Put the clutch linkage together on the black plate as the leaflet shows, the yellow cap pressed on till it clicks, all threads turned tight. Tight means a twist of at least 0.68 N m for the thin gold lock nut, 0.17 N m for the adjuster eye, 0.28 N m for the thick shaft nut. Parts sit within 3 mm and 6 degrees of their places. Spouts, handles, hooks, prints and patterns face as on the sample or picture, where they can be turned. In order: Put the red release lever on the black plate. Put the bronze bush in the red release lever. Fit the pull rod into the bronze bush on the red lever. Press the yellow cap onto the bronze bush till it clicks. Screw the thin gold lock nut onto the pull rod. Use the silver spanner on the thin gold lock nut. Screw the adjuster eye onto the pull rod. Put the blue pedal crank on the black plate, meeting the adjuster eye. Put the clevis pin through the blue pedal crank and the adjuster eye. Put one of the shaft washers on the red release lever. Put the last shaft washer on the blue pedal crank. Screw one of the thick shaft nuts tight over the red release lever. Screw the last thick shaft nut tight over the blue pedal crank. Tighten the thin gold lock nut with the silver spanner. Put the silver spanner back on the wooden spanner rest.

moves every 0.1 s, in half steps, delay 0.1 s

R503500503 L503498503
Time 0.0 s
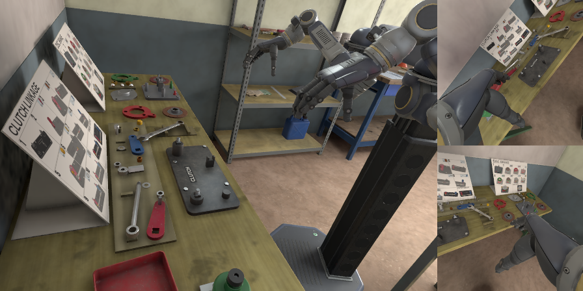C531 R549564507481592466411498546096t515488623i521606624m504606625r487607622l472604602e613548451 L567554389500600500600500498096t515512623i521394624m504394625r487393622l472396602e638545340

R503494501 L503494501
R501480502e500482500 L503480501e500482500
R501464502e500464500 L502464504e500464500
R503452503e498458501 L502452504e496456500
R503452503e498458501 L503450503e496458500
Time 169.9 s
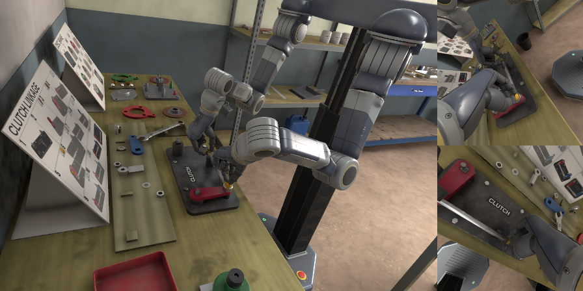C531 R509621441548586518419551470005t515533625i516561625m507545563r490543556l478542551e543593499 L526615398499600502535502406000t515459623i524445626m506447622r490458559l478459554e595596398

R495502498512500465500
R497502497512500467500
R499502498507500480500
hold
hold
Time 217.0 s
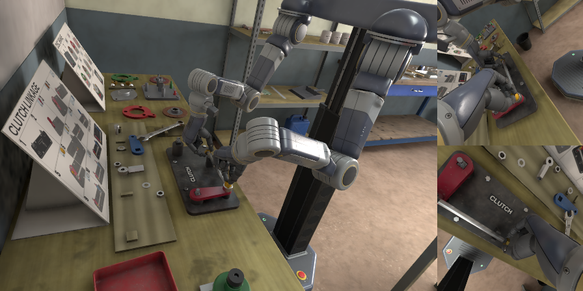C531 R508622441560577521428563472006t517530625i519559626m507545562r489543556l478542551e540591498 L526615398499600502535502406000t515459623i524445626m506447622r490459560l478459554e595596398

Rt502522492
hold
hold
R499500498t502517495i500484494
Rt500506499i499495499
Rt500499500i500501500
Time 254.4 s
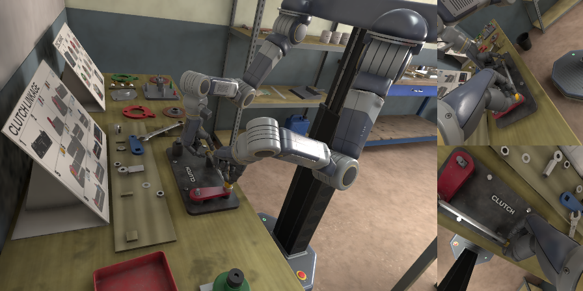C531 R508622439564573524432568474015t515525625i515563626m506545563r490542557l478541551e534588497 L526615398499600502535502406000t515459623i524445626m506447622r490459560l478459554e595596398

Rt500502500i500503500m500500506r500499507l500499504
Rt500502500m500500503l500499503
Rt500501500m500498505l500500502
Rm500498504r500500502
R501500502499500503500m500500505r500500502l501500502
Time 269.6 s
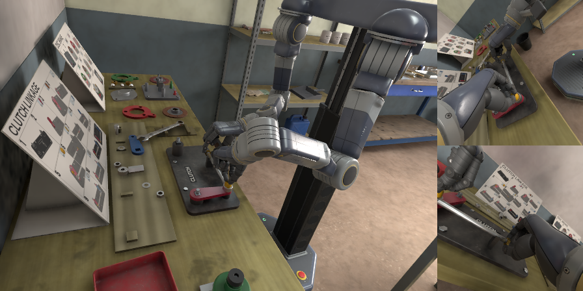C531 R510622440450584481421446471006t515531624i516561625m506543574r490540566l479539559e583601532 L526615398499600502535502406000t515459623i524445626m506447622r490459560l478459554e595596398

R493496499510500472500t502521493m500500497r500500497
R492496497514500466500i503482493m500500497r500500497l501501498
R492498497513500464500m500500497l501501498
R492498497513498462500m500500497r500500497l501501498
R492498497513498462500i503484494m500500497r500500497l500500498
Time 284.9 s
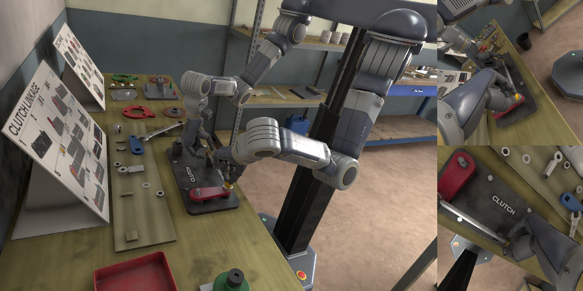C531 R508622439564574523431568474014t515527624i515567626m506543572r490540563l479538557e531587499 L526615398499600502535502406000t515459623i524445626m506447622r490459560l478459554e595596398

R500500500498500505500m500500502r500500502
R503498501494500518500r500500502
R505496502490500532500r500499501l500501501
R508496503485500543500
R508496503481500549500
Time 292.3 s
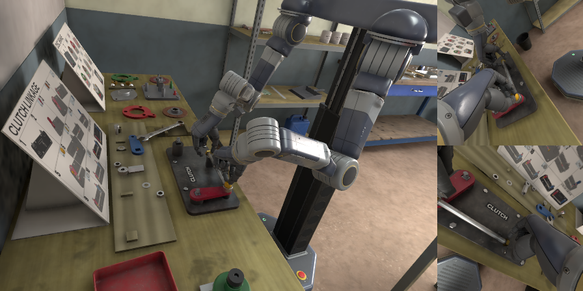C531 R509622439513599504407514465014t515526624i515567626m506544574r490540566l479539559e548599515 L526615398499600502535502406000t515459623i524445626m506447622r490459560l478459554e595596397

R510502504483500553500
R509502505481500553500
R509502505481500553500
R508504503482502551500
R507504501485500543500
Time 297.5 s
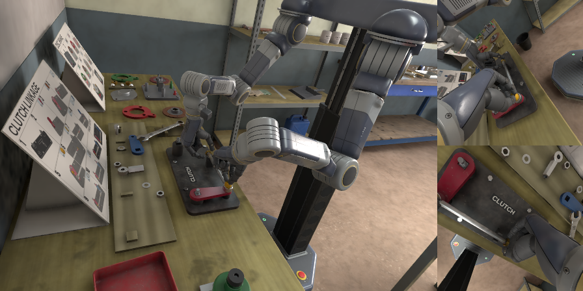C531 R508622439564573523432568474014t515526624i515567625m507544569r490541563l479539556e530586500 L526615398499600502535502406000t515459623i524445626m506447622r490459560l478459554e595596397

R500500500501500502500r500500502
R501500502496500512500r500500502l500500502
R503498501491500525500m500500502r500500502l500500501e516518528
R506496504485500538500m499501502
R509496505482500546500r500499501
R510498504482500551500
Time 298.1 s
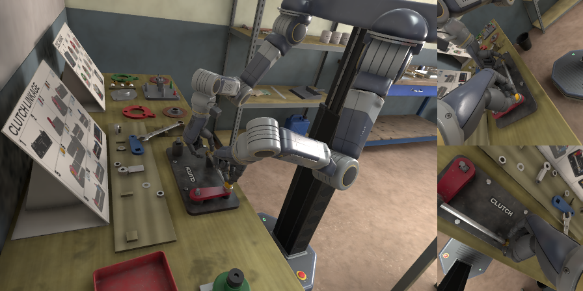C531 R508622439550585518421553470014t515526624i515567625m507543573r490541565l479539559e533590505 L526615398499600502535502406000t515459623i524445626m506447622r490459560l478459554e595596398

R510498503483500553500
R510498503480500551500
R510498503480500551500
R510500504483500553500
R509502505483502553500t500501501
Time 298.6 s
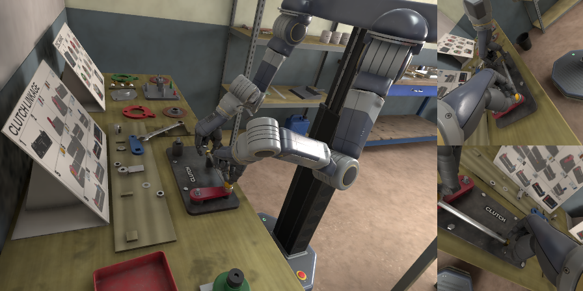C531 R509621439499600499406498465014t515526624i515567625m506543574r490540566l479539559e558601521 L526615398499600502535502406000t515459623i524445626m506447622r490459560l478459554e595596398

R508504503481502553500
R508504503482500551500t500501500
R508506503485500543500
R505506502490500532500
R503504501494498518500
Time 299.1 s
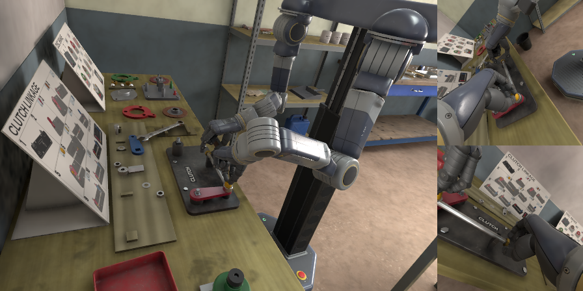C531 R510621440456588483417453470013t515527624i515567625m506543574r490540566l479539559e583601530 L526615398498600502535502406000t515459623i524445626m506447622r490459560l478459554e595596397

R500504500
hold
hold
R500500500499502503500t500504500i500496500
Ri500495500
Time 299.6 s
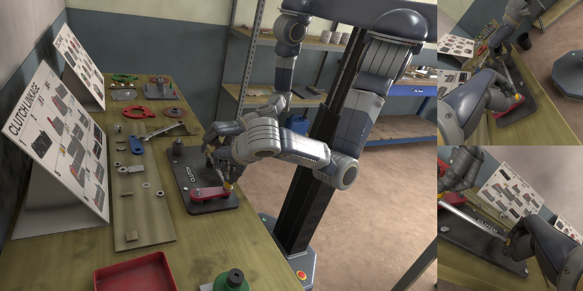C531 R510622440452586481420448470013t515527624i515567625m506543574r490540566l479539559e585601530 L526615398499600502535502406000t515459623i524445626m506447622r490459560l478459554e595596398

R500502500499500503500t500505500i500495500
Rt500499500i500494500
Ri501494500
Ri501494500
Rt501506499i501496499
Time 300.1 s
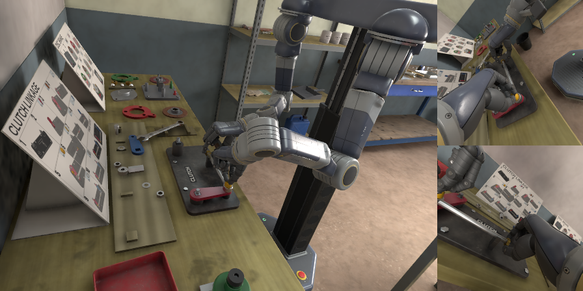C531 R510622440450584481421447471009t515528625i516560626m506543574r490540566l479539559e585601531 L526615398499600502535502406000t515459623i524445626m506447622r490459560l478459554e595596398

R500500500501500497500t501515496i501490496m500500498r500501498l500501498
R496500500507500484500t502522494i503483493m501500497r500500497l501500497
R493498499510500472500t502522493i503481492
R492496497512500465500m500500497r500500497l501501497
R492498497513500462500m500500497r500500497l501500498
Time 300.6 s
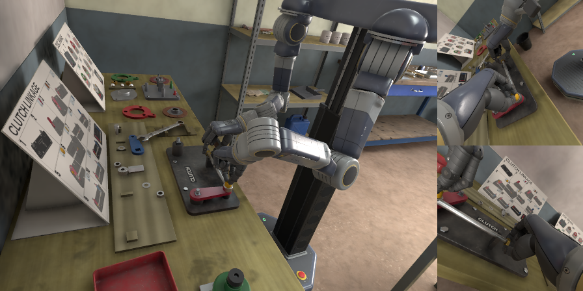C531 R509622440463592485414460468006t515530624i516558625m507544572r490540563l479539557e576602527 L526615398498600502535502406000t515459623i524445626m506447622r490459560l478459554e595596398

R492498497515498463500m500500497l500500498
R495498498515498463500m500500497r500500497l500500498
R495500498513500462500
R494500496513500462500m500500497r500501497l500501498
R494500496515500462500
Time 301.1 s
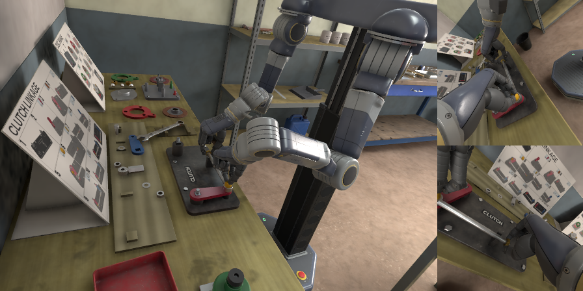C531 R509622439496600498406495465007t515529625i516557625m506544568r491540559l479540553e554600519 L526615398499600502535502406000t515459623i524445626m506447622r490459560l478459554e595596398

R495500498513500462500
R495500498513500464500m500500497r499501498l500501499
R493502499513498464500
R492502497513500462500
R495502498513500462500m500501499r500502499l500501499
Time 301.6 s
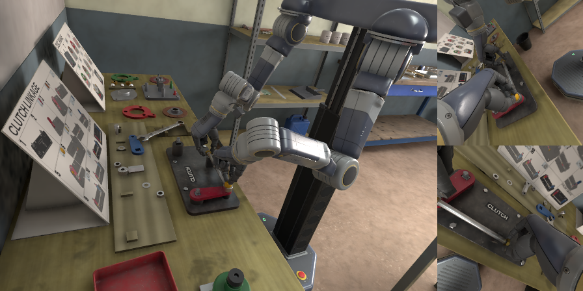C531 R508622439529595511411531466007t515529625i516557625m507544564r490541556l478541552e539594510 L526615398499600502535502406000t515459623i524445626m506447622r490459560l478459554e595596398

R495502498513500464500
R495502498513500464500
R495502498513500462500e459466469
R495502498512500465500
R497502497507500480500
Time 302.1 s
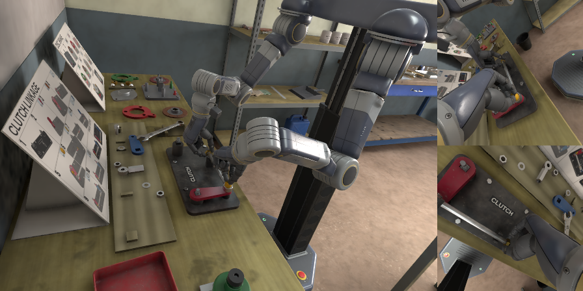C531 R508622439559578522428563472007t515529625i516557625m507545563r490543556l478542551e529586502 L526615398499600502535502406000t515459623i524445626m506447622r490459560l478459554e595596398

hold
R500498500
hold
R500500500501500497500t501517495i502487496
Rt501506499i501496499
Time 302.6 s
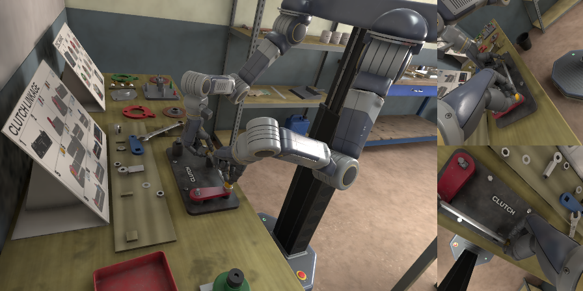C531 R508622439563574523431568474007t515529625i516557625m507545563r490543556l478542551e528585501 L526615398499600502535502406000t515459623i524445626m506447622r490459560l478459554e595596398

Rt500499500i500501500
R500500500500500500500t500498500i500502500
Rt500497500i500503500
Rt500496500i499503500
Rt500498500i499506500m500498503r500498504l500498504
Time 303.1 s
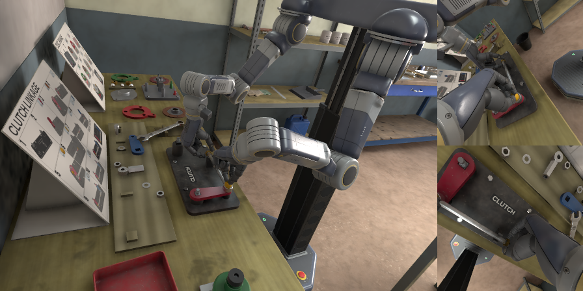C531 R508622439564573523432568474011t515527625i516561625m507545563r490543556l478542551e528585501 L526615398499600502535502406000t515459623i524445626m506447622r490459560l478459554e595596398

Rt500501499m500498505r500499504l500499503
Rm500499508r500498507l501498506
Rr500500504l500500503
Rm500500504r500500504l500500503
Rm499500502r500500502l500500502
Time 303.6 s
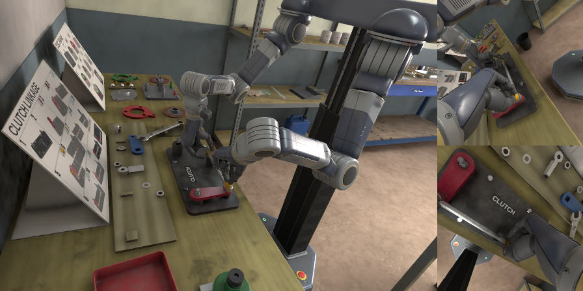C531 R508622439564573523432568474014t515526624i515567625m507543571r490541562l478540556e528585501 L526615398499600502535502406000t515459623i524445626m506447622r490459560l478459554e595596398

R500500500499500503500m499500502r500500502
R501500502496500512500m500500502
R503498503491500525500r500500502l501500501
R507496501485500538500m500501502r500499501
R508496503482500546500t500501500r500499501
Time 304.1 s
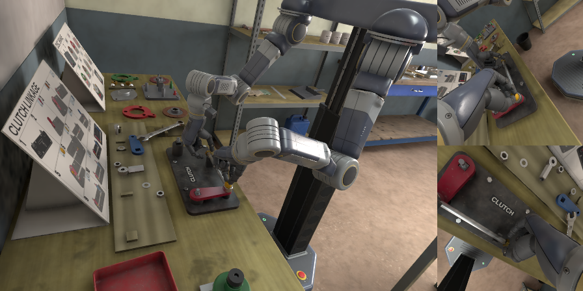C531 R508622439553582520423557471014t515526624i515567626m507543573r490541565l479540558e533590506 L526615398499600502535502406000t515459623i524445626m506447622r490459560l478459554e595596398

R509496505482500551500l500499501
R510496504483500553500
R510498503482500551500
R510500503480500551500
R509502505481502553500
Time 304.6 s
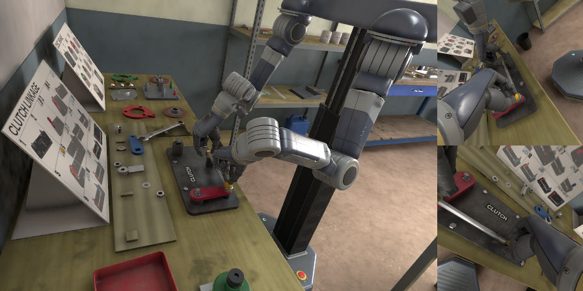C531 R509622439509600503407509465014t515527624i515567626m506544574r490540566l478539560e552600518 L526615398499600502535502406000t515459623i524445626m506447622r490459560l478459554e595596398

R509502505481502553500
R508502503481500553500t499501500
R508504503482500551500
R508506503485500543500
R507508501490500532500
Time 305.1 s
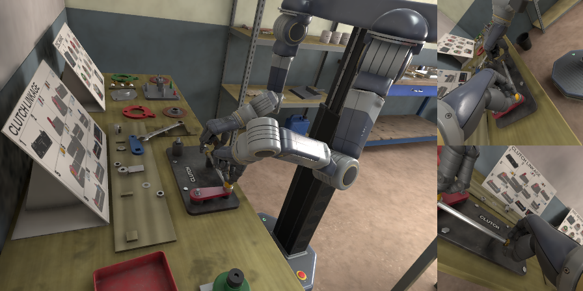C531 R509621440462591485414459469014t515527624i515567626m506544574r490540566l478539560e581601529 L526615398499600502535502406000t515459623i524445626m506447622r490459560l478459554e595596397

R502506499494500518500
R500504500
hold
Rt501500500
Rt500504500i500495500
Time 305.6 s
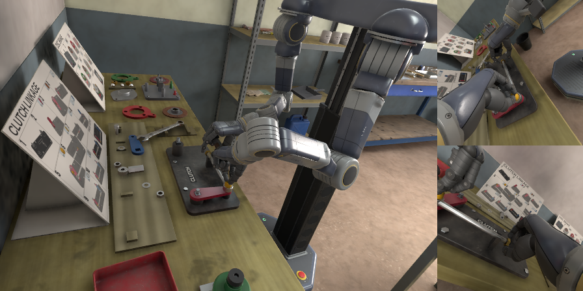C531 R510622439452586481420448470013t515527624i515567626m506544574r490540566l478539560e585601530 L526615398499600502535502406000t515459623i524445626m506447622r490459560l478459554e595596398

R498500501500500504500
R500500500499500507500t500505500i500494500
R500502500498500505500t500499500i501494500
Ri501494500
hold
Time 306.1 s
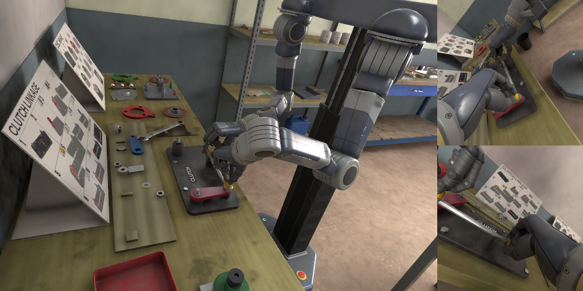C531 R510622440449584480422445471009t515528625i516560626m506544575r490540566l478539560e586600530 L526615398498600502535502406000t515459623i524445626m506447622r490459560l478459554e595596398

Rt501510498i501493498m500500499r500500499l500500499
Rt502519495i502487495m500500497r500500497l501500497
R500500500501500497500t502524493i503482492
R496498500507500484500t502522493m500500497r500500497
R493496499510500472500t502522493i503480492m500500497r500500497l501501497
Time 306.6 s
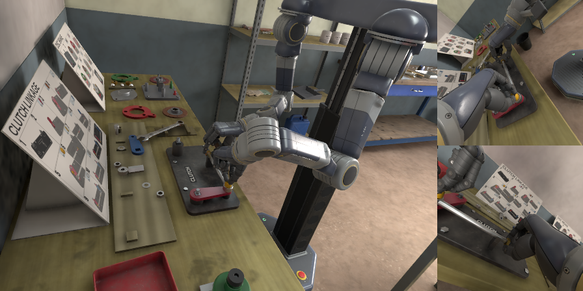C531 R510622440453586482419450470006t515531624i516559625m506544572r490540563l479539557e584601530 L526615398498600502535502406000t515459623i524445626m506447622r490459560l478459554e595596398

R492496497513500464500m500500497
R492498497515500462500m500500497r500500497
R492498497513500462500m500500497r500500497l500500498
R495500498513498462500
R495500498515498462500i503483493m500500497r500501497l500500498
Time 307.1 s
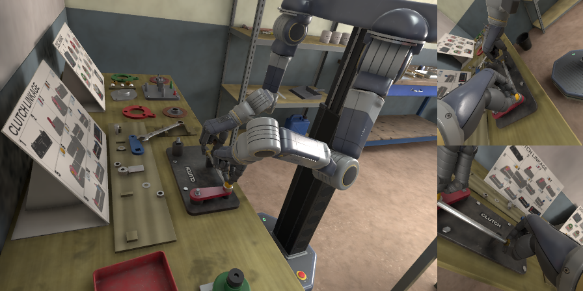C531 R509622439484599493408483466007t515529625i516557625m506544567r491540559l479540553e563602523 L526615398499600502535502406000t515459623i524445626m506447622r490459560l478459554e595596398

R494500496515500462500e410482470
R494500496513500462500
R495500498513500462500m500500497r499501499l500501499
R495500498515500462500
R494500496515500462500
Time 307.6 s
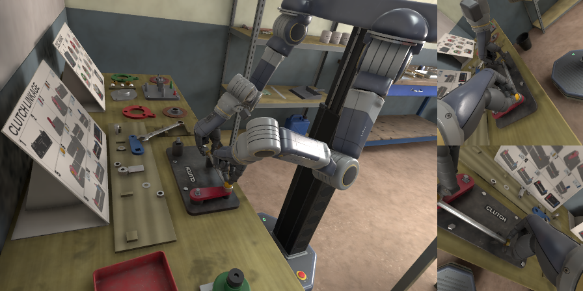C531 R509622439515599505408516466007t515529625i516557625m506545564r490541557l479540552e546598517 L526615398499600502535502406000t515459623i524445626m506447622r490459560l478459554e595596398

R494502496513500462500m500501499r500502499l500501499
R495502498513498462500
R495502498513498464500
R495504498513500464500
R495504498513500462500
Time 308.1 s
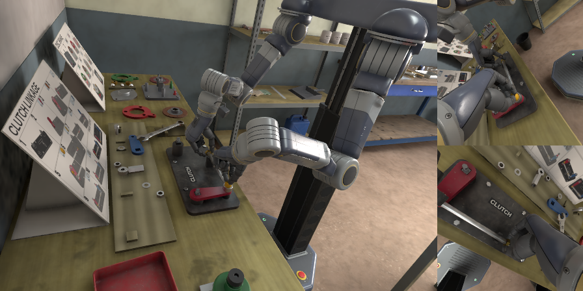C531 R508622439551584519421554470007t515529625i516557625m506545563r490543556l478542551e532589506 L526615398499600502535502406000t515459623i524445626m506447622r490459560l478459554e595596398

R495502498512500465500
R497502497509500479500
R500500500503500492500
hold
R500500500
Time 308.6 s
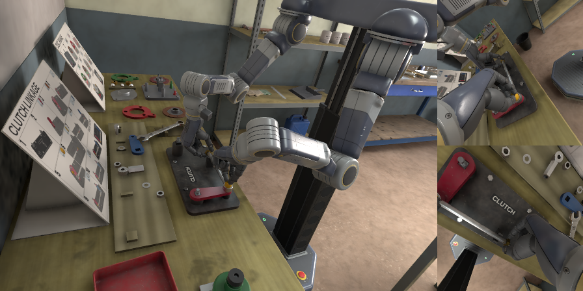C531 R508622439564573524432568474007t515529625i516557625m506545563r490543556l478542551e528585501 L526615398499600502535502406000t515459623i524445626m506447622r490459560l478459554e595596398

Rt502518494i502487495
Rt501506499i501496499
Rt500499500i500501500
Rt500498500i500502500
Rt500497500i500503500
Rt500496500i499503500
Ri499506500m500498504r500498504l500499504
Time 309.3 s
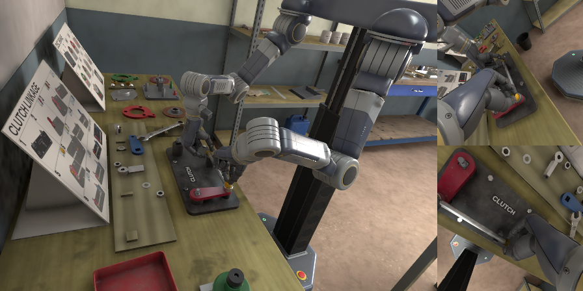C531 R508622439564573524432568474012t515526625i516561625m506546563r490543556l478542551e528585501 L526615398499600502535502406000t515459623i524445626m506447622r490459560l478459554e595596398

Rt500500499m500499504r500499503l500499503
Rt500502499m500500506r500498507l501498506
Rm500500503r500500504l500499503
Rm500498505r500500504
Rt500501500m500498504r500500502l500500502
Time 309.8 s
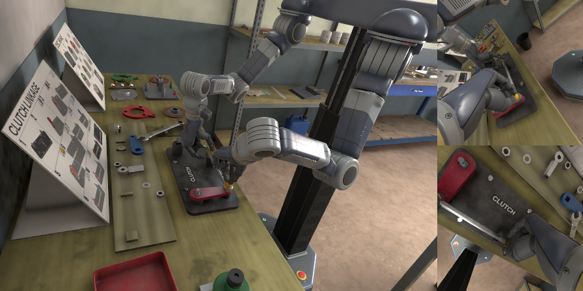C531 R508622439564573524432568474015t515526624i515567625m507544569r490541562l478540556e528585501 L526615398499600502535502406000t515459623i524445626m506447622r490459560l478459554e595596398

R500500500499500503500m500500505r500500502
R501498502496500512500m500500502r500500502
R503498503491500525500m500501502r500500502l501500502
R505496502485500538500r500499501
R508496503482500546500r500499501e538536545
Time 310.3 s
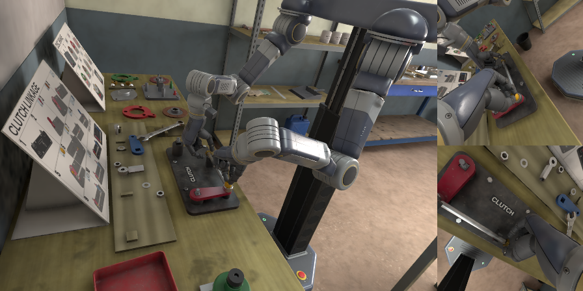C531 R508622439553582520423557471014t515526624i515567625m507543573r490541565l479539559e532589506 L526615398499600502535502406000t515459623i524445626m506447622r490459560l478459554e595596398

R510496504482500551500
R510496503480500551500
R510498503480500551500
R510500504483502553500
R510500504483502553500
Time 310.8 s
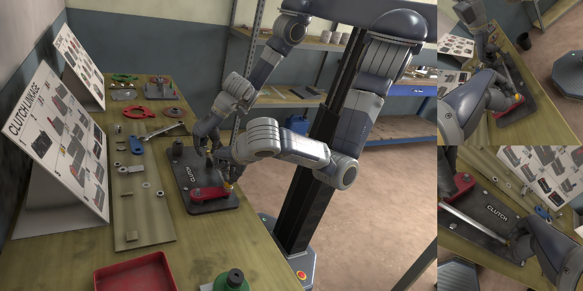C531 R509622439513599504408514465014t515526624i515567625m507543574r490540566l479539559e545597517 L526615398499600502535502406000t515459623i524445626m506447622r490459560l478459554e595596398

R508502503481500553500
R508504503481500553500
R508504503482502551500
R508504503485500543500
R505506502490500532500
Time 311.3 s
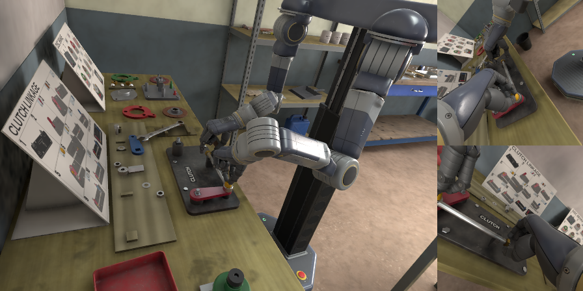C531 R510621439462591485414459469014t515526624i515567625m507543574r490540566l479539559e582602528 L526615398499600502535502406000t515459623i524445626m506447622r490459560l478459554e595596397

R501506502494500518500
hold
R498502501
hold
Rt500504500i500496500
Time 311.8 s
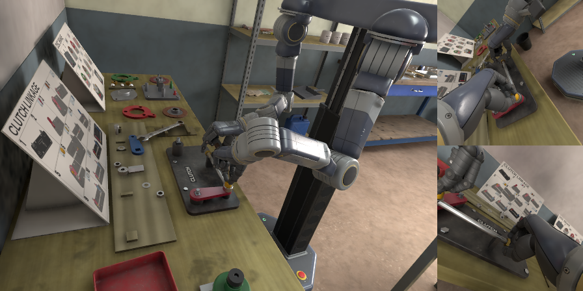C531 R510622439452586481420448470014t515527624i515567625m507543574r490540566l479539559e586601529 L526615398499600502535502406000t515459623i524445626m506447622r490459560l478459554e595596397

R500500500499500503500t500505500i500495500
R502500499500500504500t500505500i501495500
Rt500499500i501494500
Rt500499500i501495500
R498500501i500495500
Rt501509498i501494498r500500499
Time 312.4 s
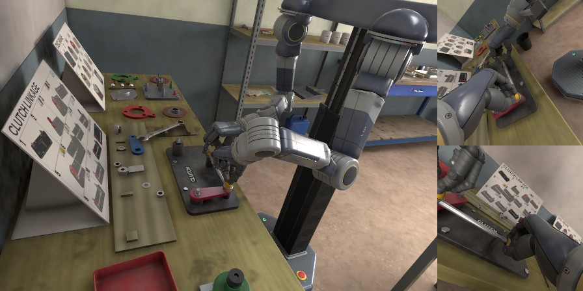C531 R510621439450585481421447470009t515528625i516560626m507543574r490540566l479539559e587601529 L526615398499600502535502406000t515459623i524445626m506447622r490459560l478459554e595596397

Rt502518495i502487494m500500497r500500497l500500497
R500502500501500497500t502524493i503482492
R496498500505500485500t502522493m500500497r500500497
R493496499510500472500m500500497r500500497l501501498
R492496497512500465500t502520493m500500497l501501498
R492498497513500462500m500500497r500500497l501501498
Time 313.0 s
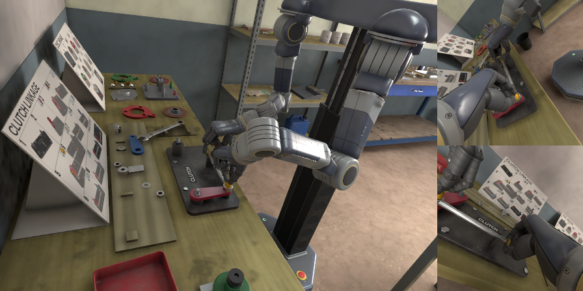C531 R510621439463592486414460468006t515530625i516558625m507544570r490540562l479540556e576602527 L526615398498600502535502406000t515459623i524445626m506447622r490459560l478459554e595596397

R492498497513500464500t502521493m500500497r500500497l500500498
R495500498515498463500
R495500498515498462500m500500497r500501497l500500498
R495500498513500462500
R494500496513500462500m500500497l500501498
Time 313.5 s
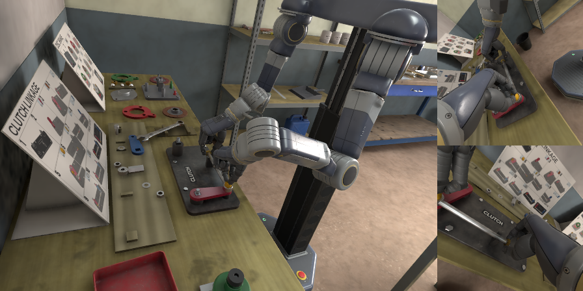C531 R509622439492600497407491465007t515529625i516558625m507544566r490540558l479540553e555601522 L526615398499600502535502406000t515459623i524445626m506447622r490459560l478459554e595596397

R494500496515500462500
R495500498513500462500m500501498r499501499
R495500498513500462500
R494502496513500464500
R494502496513500464500
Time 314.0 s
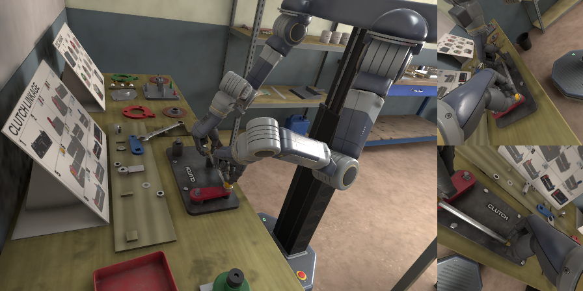C531 R509622439529595511411531467007t515529625i516558625m507545563r490542556l478541551e537593511 L526615398499600502535502406000t515459623i524445626m506447622r490459560l478459554e595596397

R495502498513498462500e456468473
R495502498513500462500
R495504498513500464500
R495504498512500467500
R497502499506500478500
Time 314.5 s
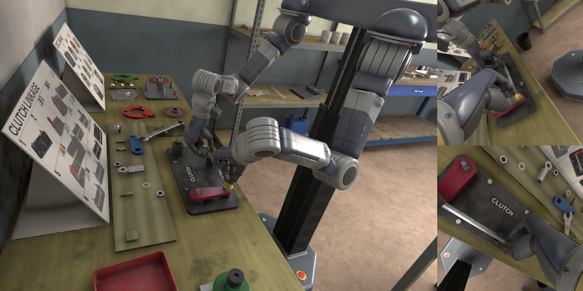C531 R508622439556580521425560472007t515529625i516558625m507545563r490542556l478541551e528586505 L526615398499600502535502406000t515459623i524445626m506447622r490459560l478459554e595596398

hold
hold
hold
R500500500502500499500t501517495i502488496r500501499
Rt500506499i500496499r500501500
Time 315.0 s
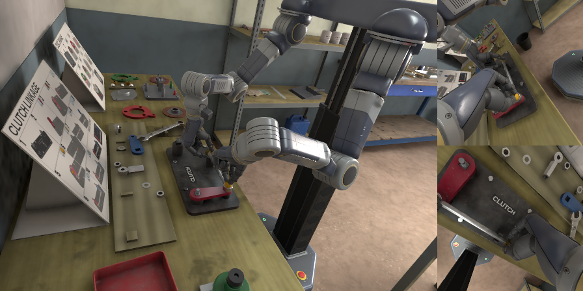C531 R508622439564574523431568474007t515529625i516558625m507545563r490542556l478541551e527584503 L526615398499600502535502406000t515459623i524445626m506447622r490459560l478459554e595596398

Rt500499500i500501500r500499500
Rt500498500i500502500r500499500
Rt500497500i499503500
Rt500496500i500503500
Ri500503500
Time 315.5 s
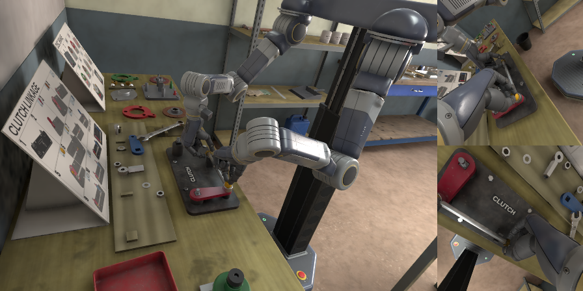C531 R508622439564573524432568474013t515526625i515561625m507545563r490541556l478541551e526584502 L526615398499600502535502406000t515459623i524445626m506447622r490459560l478459554e595596398

Rt500499500i500503500m500500501r500500501
Rt500501499i499503500m500501504r500499504l501498503
Rt500502499m499500505r500499503l500498505
Ri500502500m499499508r500499506l500498504
Rt500501500
R500500500499500503500m500500503l500500502
